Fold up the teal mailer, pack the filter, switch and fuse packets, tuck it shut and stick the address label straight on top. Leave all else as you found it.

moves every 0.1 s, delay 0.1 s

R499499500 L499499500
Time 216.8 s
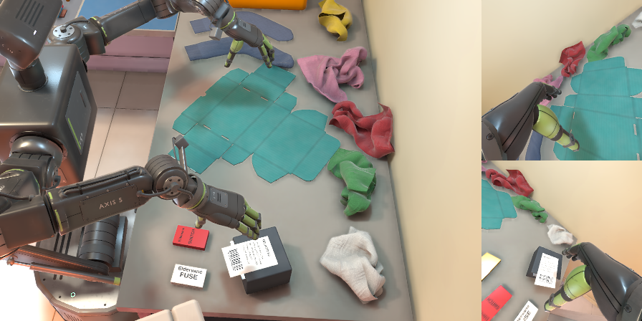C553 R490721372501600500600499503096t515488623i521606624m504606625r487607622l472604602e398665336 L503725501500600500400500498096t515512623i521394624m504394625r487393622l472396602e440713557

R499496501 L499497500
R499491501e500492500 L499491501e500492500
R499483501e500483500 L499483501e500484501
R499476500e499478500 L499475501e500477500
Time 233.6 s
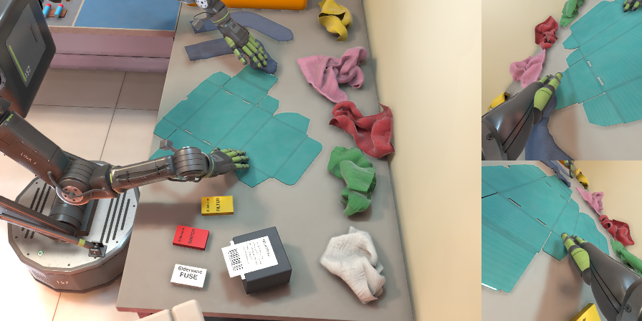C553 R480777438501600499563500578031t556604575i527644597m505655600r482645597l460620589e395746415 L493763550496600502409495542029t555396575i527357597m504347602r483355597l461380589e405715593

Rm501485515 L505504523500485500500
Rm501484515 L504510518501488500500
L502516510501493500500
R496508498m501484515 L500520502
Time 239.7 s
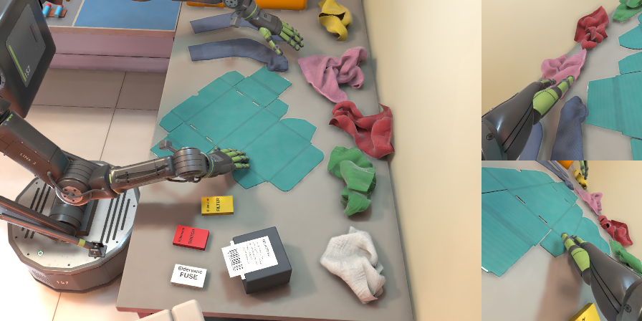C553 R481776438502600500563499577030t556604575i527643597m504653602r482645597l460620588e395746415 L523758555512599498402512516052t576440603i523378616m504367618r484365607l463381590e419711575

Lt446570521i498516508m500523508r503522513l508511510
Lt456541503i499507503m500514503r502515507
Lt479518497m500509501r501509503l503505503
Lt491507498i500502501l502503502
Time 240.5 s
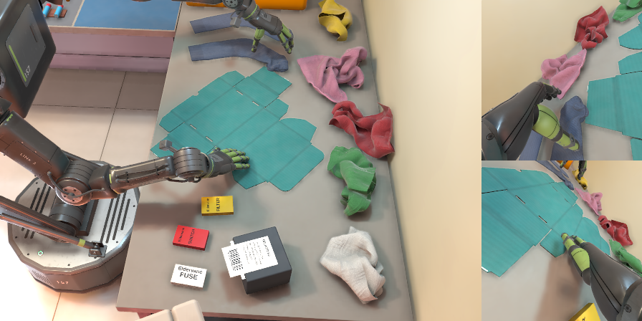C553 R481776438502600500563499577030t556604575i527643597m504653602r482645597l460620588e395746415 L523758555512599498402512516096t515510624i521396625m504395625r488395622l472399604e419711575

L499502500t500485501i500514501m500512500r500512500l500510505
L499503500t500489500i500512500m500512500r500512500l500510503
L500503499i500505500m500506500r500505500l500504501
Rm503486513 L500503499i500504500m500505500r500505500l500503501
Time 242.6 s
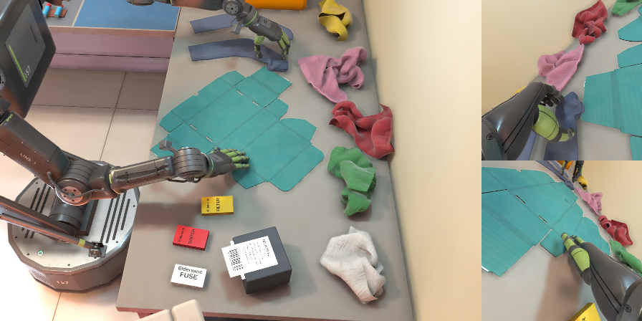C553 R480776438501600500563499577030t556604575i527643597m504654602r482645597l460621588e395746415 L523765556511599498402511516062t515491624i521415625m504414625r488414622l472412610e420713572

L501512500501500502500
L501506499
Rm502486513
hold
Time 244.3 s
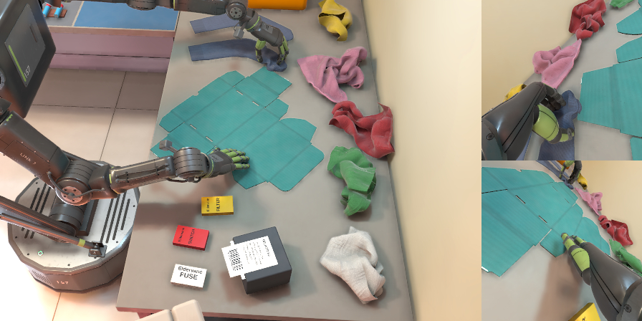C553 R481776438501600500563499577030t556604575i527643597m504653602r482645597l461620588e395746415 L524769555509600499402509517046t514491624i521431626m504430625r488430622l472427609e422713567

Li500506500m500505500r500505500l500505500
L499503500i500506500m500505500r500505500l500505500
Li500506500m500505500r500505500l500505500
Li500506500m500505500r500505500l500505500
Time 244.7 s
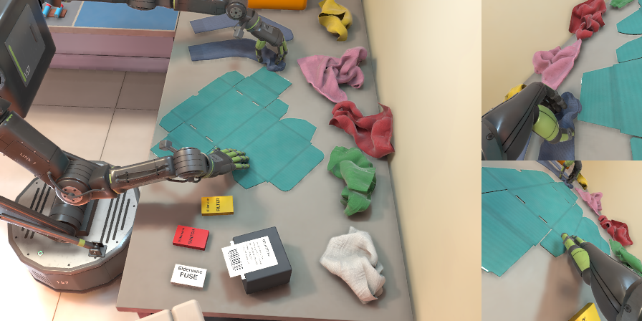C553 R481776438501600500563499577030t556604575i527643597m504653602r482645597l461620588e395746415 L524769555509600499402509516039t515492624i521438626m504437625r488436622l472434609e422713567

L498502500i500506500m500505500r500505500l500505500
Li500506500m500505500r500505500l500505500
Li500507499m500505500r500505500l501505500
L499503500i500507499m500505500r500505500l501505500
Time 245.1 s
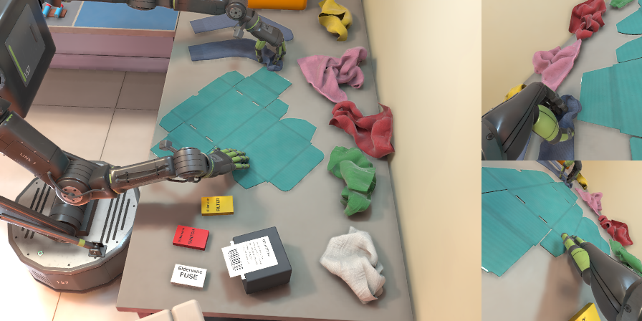C553 R481776438501600500563499578030t556604575i527643597m504653602r482645597l461620588e395746415 L524769555509600499402509516032t514491624i521445626m504443625r488442622l472440609e422713567

Li500506499m500505500r500505500l500505500
Lm500506500r500505500l500505500
Lm500506499r500505500l500505500
Lt501484500i500503499m500502499r500505500l500505500
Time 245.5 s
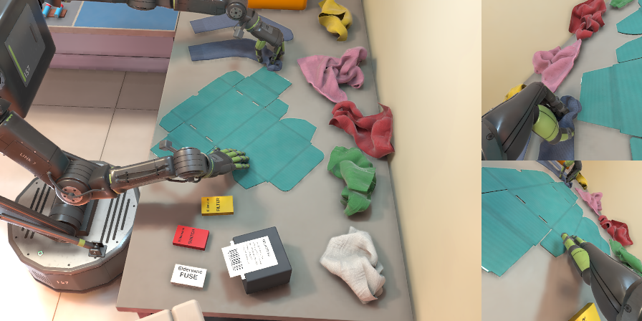C553 R481776438501600500563499578030t556604575i527643597m504654602r482645597l461620588e395746415 L524769555509600499402509517024t514491624i521454624m504450626r488449622l472447609e422713567

Lt502468495i499509496m500505497
L499502501t504455488i498515492m501508495
Lt504460485i497515492m501511495
Rm503485514 L499501500
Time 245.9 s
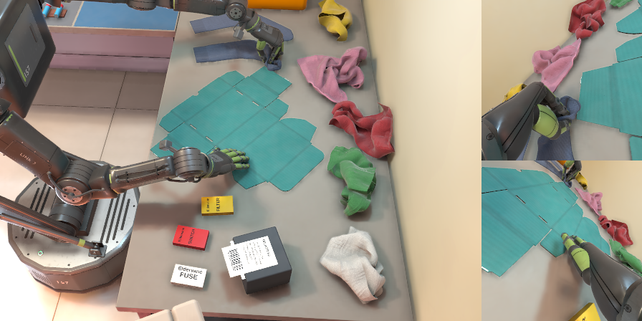C553 R481776438501600500563499578030t556604575i527643597m504653602r482645597l461620588e395746415 L524769555509600499402509516001t515473623i521459622m504455623r488453622l472451609e422713567

Lt504466486
Lt504465485
hold
Lt504465485
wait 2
Lt504465485
L499500501
R496511499 L500499503500500498500
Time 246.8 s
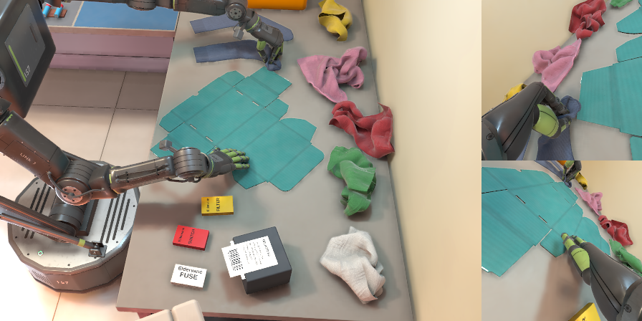C553 R481776438501600500563499577030t556604575i527643597m504653602r482645597l461620588e395746415 L524769555509600499402509516000t515471623i521457623m505456624r488453622l472451609e422713567

R496513499e503497497 L500497506499500496500
R496513500m502484515e503496497 L500497509499499495500
Re504496499 L500498512499499496500
L501499512500499496500
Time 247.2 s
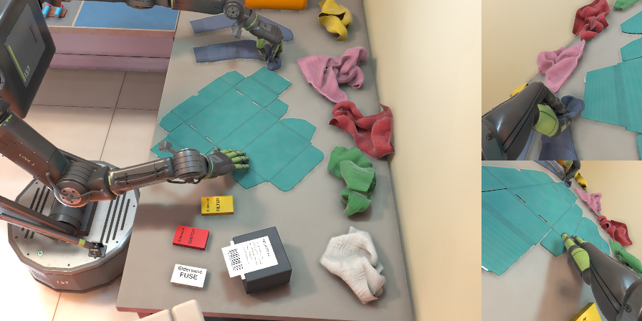C553 R481777438502600500563498577030t556604575i527643597m505654601r482645597l461620588e395746413 L524768559515599497402515515000t515471623i521456623m505456624r488453622l472451609e419715572

R496511499 L501498513500499496500
L501498512499499496500
Rm501482517 L501498512499499496500
L501499511500499496500
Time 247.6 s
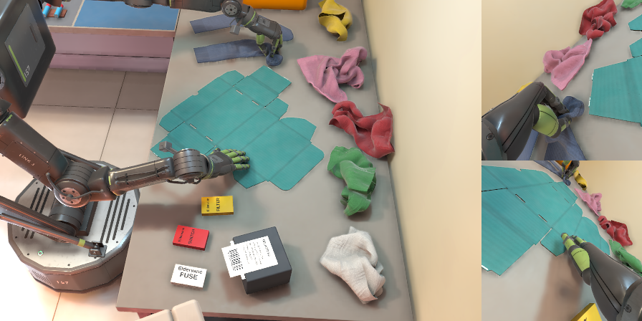C553 R481777438502600501563498578030t556604575i527643597m505655600r482645597l461620588e395746413 L525768563520598497403520514000t515471623i521456623m505456624r488453622l472451609e418716574

L501498509500499496500
hold
Rm500481517 L500499501
hold
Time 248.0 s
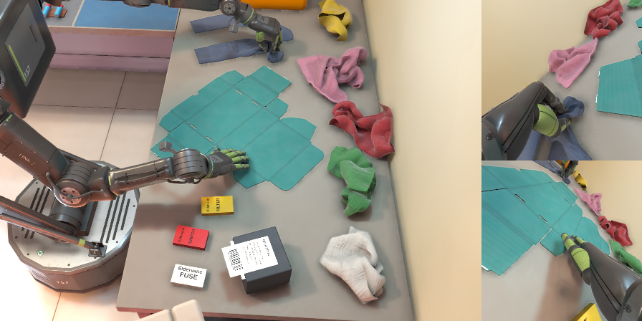C553 R481777438502600501563498578030t556604575i527643597m505655601r482645597l461620588e395746413 L526768567524597497404524513000t515471623i521456623m505456624r488453622l472451609e416717576

Rm500481518
hold
R496510499m500481518 L499500499500500502500t503467487i497515492m500506496r499498500l500499500
R496507499m500481517 L497503500501499508500t502481494i499499499m499492500r499491501l497490502
R496504499m500482517 L496504501501498512500t500507501i501474504m498473503r499475502l498474503
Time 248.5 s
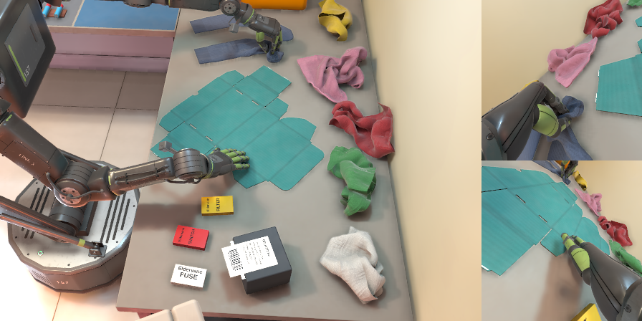C553 R481777438502600500563498578030t556604575i527643597m504654602r482645597l461620588e395746413 L525769567519598497403519512000t516469623i521454624m505453624r487451622l471449610e418716574

R496505498m501482516 Lt499524501i501462502m499465502r498467501l500465500
L498500499501499503500t499530501i500463499m499472500r501469498
Lt499529500i499479498m500484499r503479496l502486497
Lt500523498i499493499m500492499r502491498l502494498
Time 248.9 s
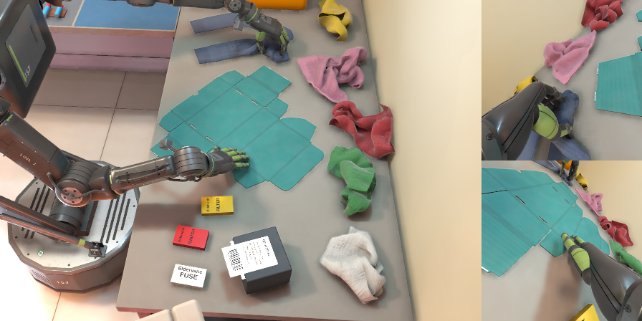C553 R481776439501600500563499578029t556604575i527643597m504652603r482645597l461620588e395746413 L525769567512599498401512511052t515485624i522416626m504419626r487417622l471415610e420713571

Lt500518498r500499500
Rm501483514
Lt500502501i500503500m500502500r499508501l500505500
Rm502484514 Lt501484502i500508500m500505500l500506500
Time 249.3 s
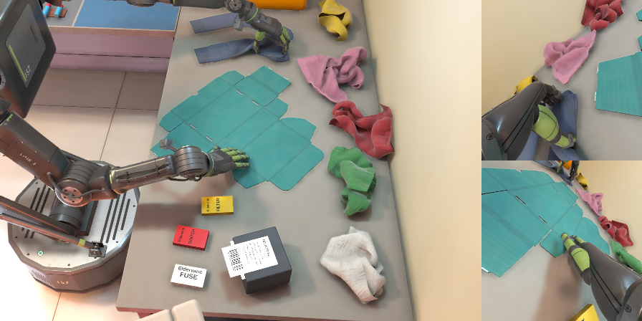C553 R481776439501600499563500578029t556604575i527643597m504652603r482645597l461620588e396746413 L525769567511599499401512511071t515500623i521413625m504414625r488413621l472412609e420713571

Rm502484513 Lt502470499i500514499m500508499
Lt502463496i500516499m500509499r500502500l500502500
Rm502485513 Lt500501500i500494500m500497500l500502500
Rm502483514 Lt499520501i500487501m500492501r500494500l501496501
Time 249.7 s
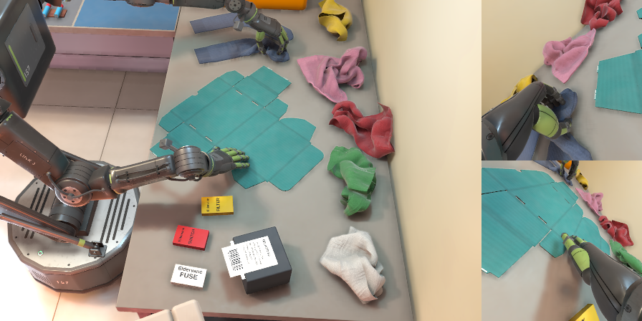C553 R481776439501600499563500578029t556604575i527643597m504652603r482645597l461621588e396746413 L524769567511599499401511511030t516470622i521429625m504423625r487419622l472418609e420713571

Lt499528501
Lt500524500i500495500
Lt500519499l500497499
Lt501515499
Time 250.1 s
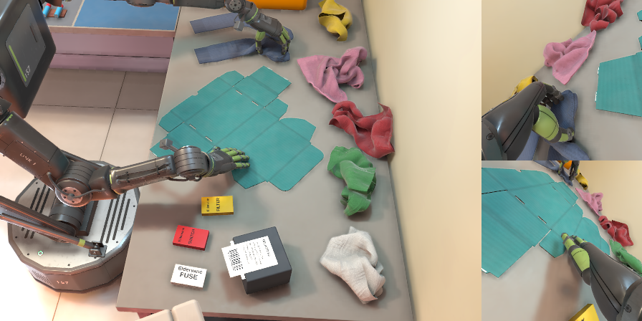C553 R481776438501600499563500578029t556604575i527643597m505651603r482645597l461621588e395746413 L525768567512599498401512511064t515493624i521414626m504414626r487414622l473413610e420713571

Rm501484514
Lt501508499
Lt501505500
Rm501484515 Lt501503500
Lt501502500
Rm501485514 Lt501501500
Rm501487513 Lt501500500
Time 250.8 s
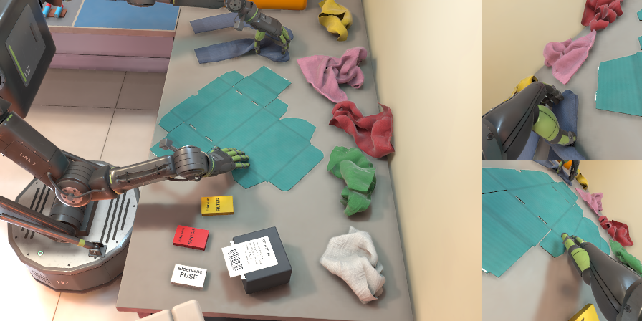C553 R481776438501600499563500578029t556604575i527643597m505652604r482645597l461621588e395746413 L524768567511599499401511511070t515498624i521414625m504414626r487413622l473411609e421713571

Rm501487512 L498500500t501499500
Rm501487512 L497488500t501498500
Rm500486513 L495475498500502499500t501498500
Rm500488512 L491469492500506500500t500496500
L487473484501510502500
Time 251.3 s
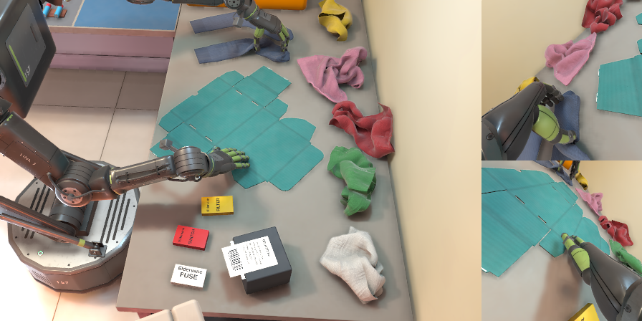C553 R481776438501600499563500578029t556604575i527643597m505652603r482645597l461621588e395746413 L523764567511599499401511512068t516497624i521414625m504414626r487413622l473411609e419712575

L484481478501514504500
Rm501488511 L482487474501516504500
Rm501488512 L481490473501517504500
Rm501488511 L481490473502518505500
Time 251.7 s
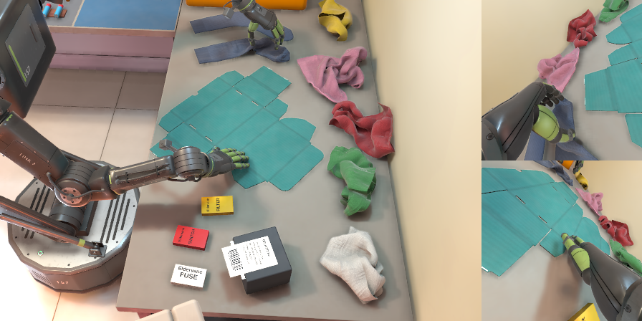C553 R480776438501600499563500578029t556604575i527643597m504653603r482645597l461621588e395746413 L516755557506600499406507533065t516494624i521414625m504414626r487413622l473411609e416711581

L481490474502518505500
L483491476501515504500e503494500
L490494486500508502500
hold
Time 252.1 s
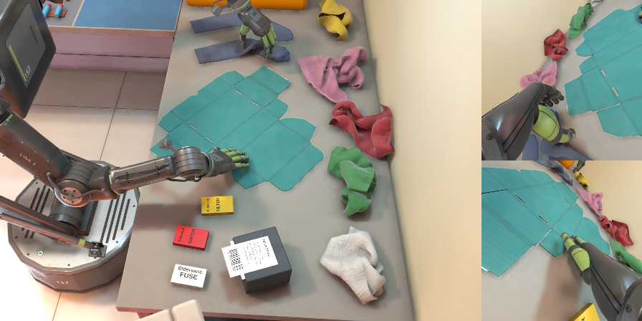C553 R480776438501600499563500578029t556604575i527643597m505653602r482645597l461621588e395746413 L509752548501600500415500553065t516494624i521414625m504414626r487413622l473411609e417710581

Rm500488512
L500500499500500501500
Rm500488511
hold
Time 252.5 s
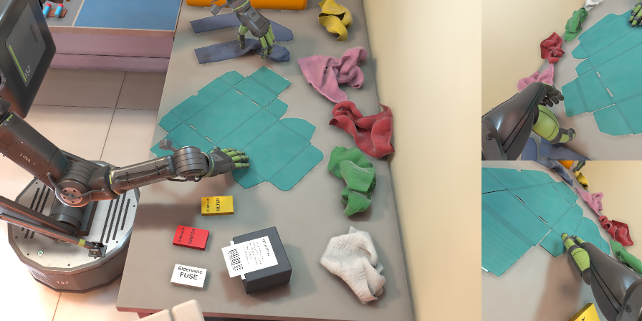C553 R480776438501600499563500578029t556604575i527643597m504653602r482645597l461621588e395746413 L508751547500600500416500555065t516494624i521414625m504414626r487413622l473411609e417709581

L499499500t501499500i500499500
Lt520491501i501489499m500493501r500498500
Lt546465492i502474494m500474500r499486499l498496499
Lt553441475i504456481m500451490r498470496l495489495
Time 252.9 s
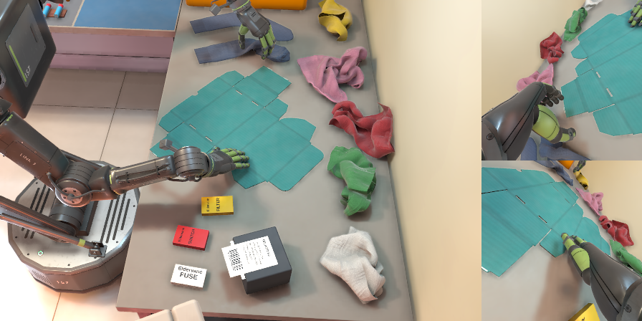C553 R480776438501600499563500578029t556604575i527643597m504653602r482645597l461621588e395746413 L508751547499600500417499555065t521492625i521411625m504412626r487413622l473411609e417709581

Lt531427458i505458475m500447480r496455484l491477486
Lt493433456i503472480m501462478r497464483l490471478
Lt482459472i502488489r498480487l492478482
Rm501488512 Lt486483489i501495495m500493493r499490491l496490490
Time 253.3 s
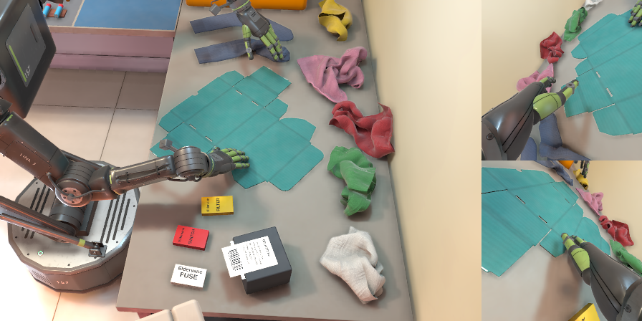C553 R480776438501600499563500578029t556604575i527643597m504653602r482645597l461621588e395746413 L508751547499600500416499555035t567406580i526360600m504351606r483365607l463384593e417709581

Lt493495497r499492492l499497497
L498501498500502500500t497499500
L493508494501508500500m500500499l500498497
L489514490501514501500m500501500l499498497
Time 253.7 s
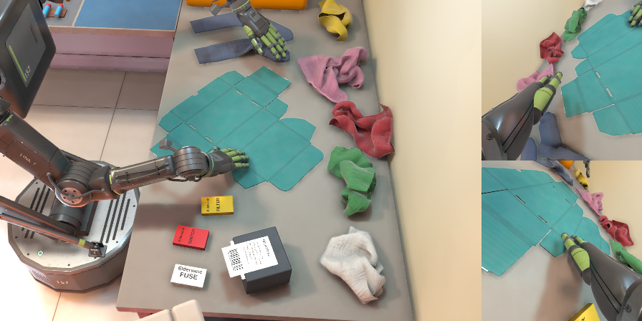C553 R480776438501600499563500578030t556604575i527643597m504653602r482645597l461621588e395746413 L508751547499600500417499556030t556396574i527357597m504346602r482356598l461379587e417709581

L488516487501516502500
L489516487501516502500l499498498
L489516486502516501500
L490517486502515501500m500499500l500498497
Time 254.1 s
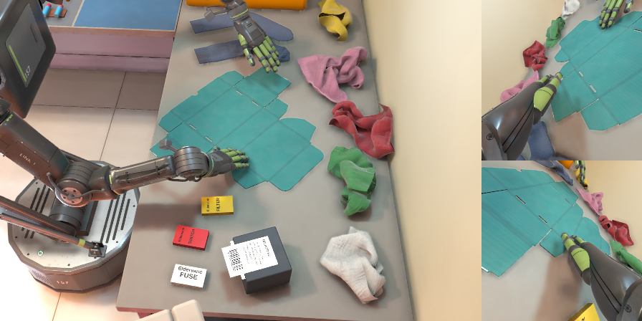C553 R480776438501600499563500578030t556604575i527643597m504653602r482645597l461621588e395746413 L503758542498600502431497573030t556396574i527357597m504347602r482355598l460378587e417712579

L492520489501513501500l500498497
L494523491500510501500l500500499
L497523495m501500500
Rm500488512 L499521498m500499498l500501501
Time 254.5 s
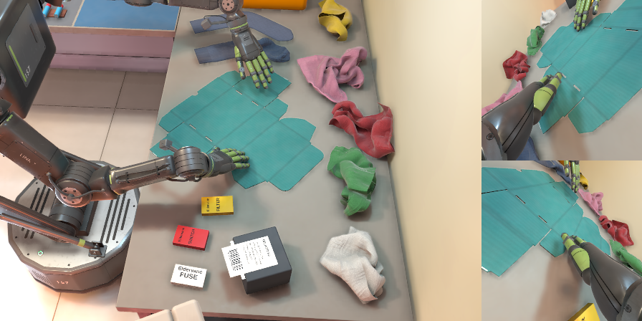C553 R480776438501600499563500578030t556604575i527643597m505653602r482645597l461621588e395746413 L500767537497600504447495584030t556396574i527357597m504346602r482355598l460376584e418716574

L499520500501500500500m500499499
L499518500m500501500
L499510500m500501501
Lm500502503
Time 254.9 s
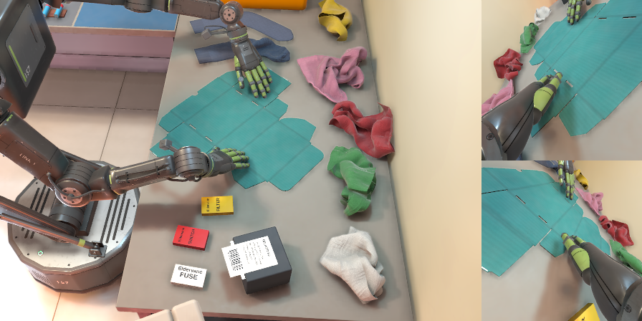C553 R480776438501600499563500578030t556604575i527643597m504653602r482645597l461621588e395746413 L500775537498600504448495585032t556396574i527356597m505343598r482355597l460377585e418719571

L499505500m500504505
Rm501488511 L499504500m500506507
Lm500507508
R496507498 L495504500i499501501
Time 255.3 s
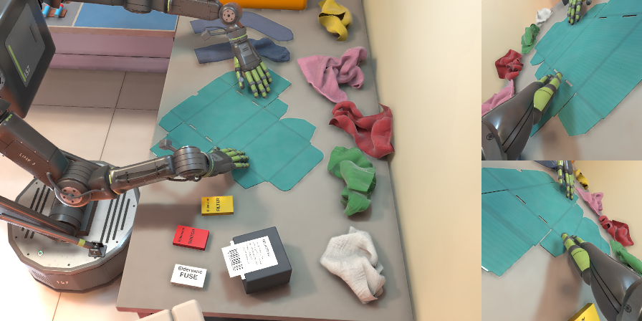C553 R480776438501600499563500578029t556604575i527643597m504653602r482645597l461621588e396746413 L500776537499600503448497585032t556396574i527356596m505343597r482354597l460377585e418720572

R492506496 L485504498
R487505494 L473505496i500501501m500507508r501501501
R484505492 L462505496e478507532
R484505492m502488512 L457505497m503508509r501501501
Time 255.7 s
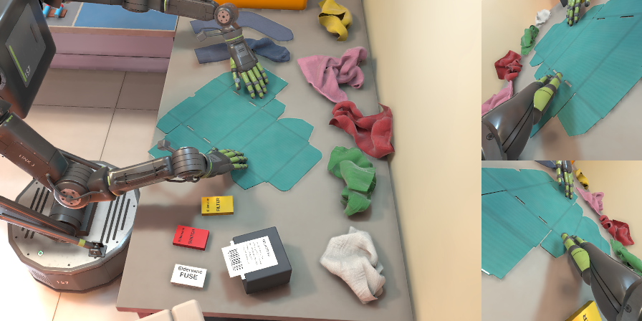C553 R478776437501600499563500578029t556604575i527643597m504653602r482645597l461621588e394747412 L495776536499600502447498585032t556396574i526356596m502343598r482355597l460377585e414722578

R484506493 L456505497m504508509
R484506493 L456505496m505508509
R483506494m502489511 L456505495i500501502m506508509
R482506495 L456505495m506508510
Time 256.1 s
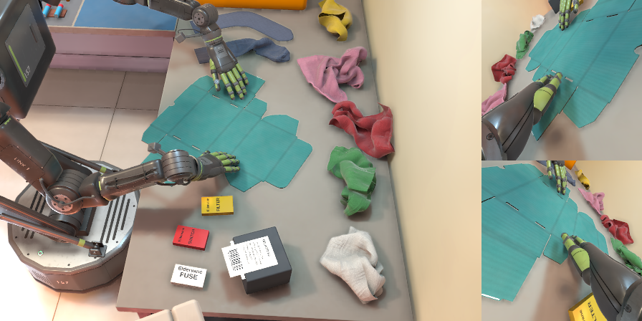C553 R472776434501600499563501578029t556604575i527643597m504653603r482645597l461621588e388750409 L477776534500600502446498584031t556396574i527356597m501344598r483355598l460377585e400724594

R482506498m503489511 L456505496m507509510
R482506502 L455505498i500502502m507510511
R482506507 L455505501i500503503m508511511
R481507510m504490510 L456505504i500502502m509511511
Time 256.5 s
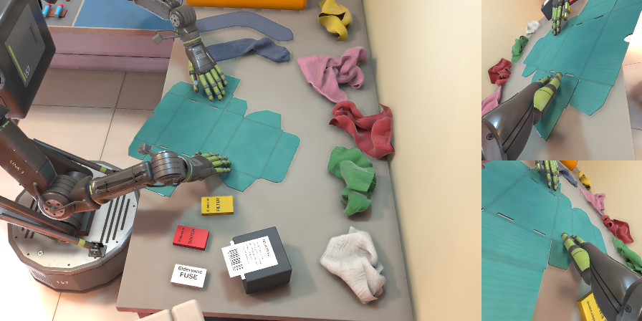C553 R467776434501600499563500577029t556604575i527643597m503652603r482645597l461621588e384753408 L462776533500600502446498584031t556396574i527357598m501345600r483355598l460377585e392723601

R480507511 L456506505503502504500i500500499
R479506511m505490509 L456506505m507510511
R478506512m506490509 L456506505i500499498
R479506511l499502497 L458506504i500499499
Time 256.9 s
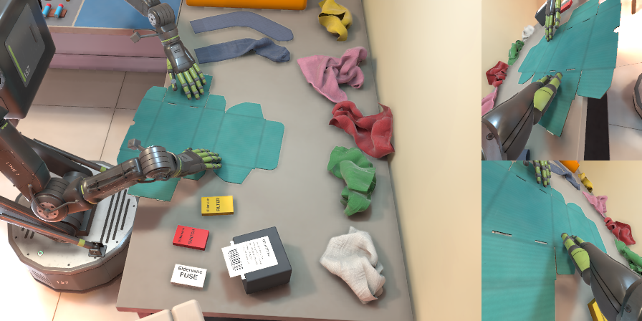C553 R460776438501600499564501577029t556604575i527643597m502653603r482645597l461621588e379756408 L445776535500600502447499585030t556396574i527358598m505346601r483356598l460377585e382719609

R481506509m507491509 L464506503
R485506507e495504505 L472505502m504512511
R491507504m507491509l500502497 L484505501m503512512
Rm506491509 L493506501m503511511
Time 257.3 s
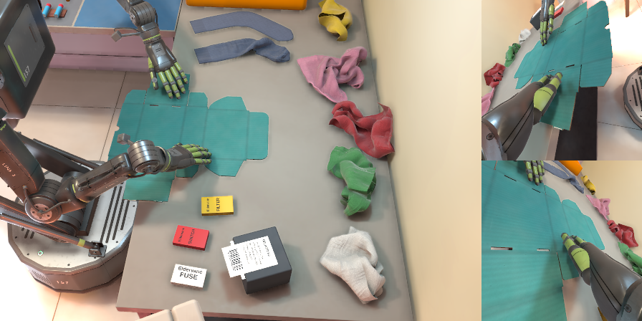C553 R452776442501600499564501577029t556604575i527643597m504653602r482645597l460621588e374759410 L430775536500600501447499585030t556396574i527357597m507346601r483356598l460377585e373713615

Lm502511511
Rm506491509
Lm502512512
Lm501512512e501510496
Le498518494
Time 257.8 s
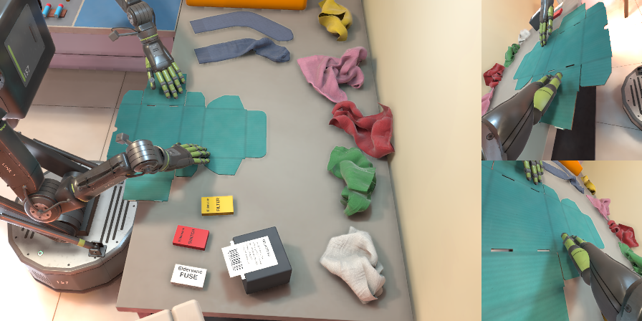C553 R452776442501600499564501577029t556604575i527643597m504653602r482645597l461621588e373759410 L430776536500600501447499585030t556396574i527357597m506346601r483356598l460377585e373713615

Rm506491509 Le495523493
Lm501513512e494526491
Rm507491509 Le493529489
Le493531487
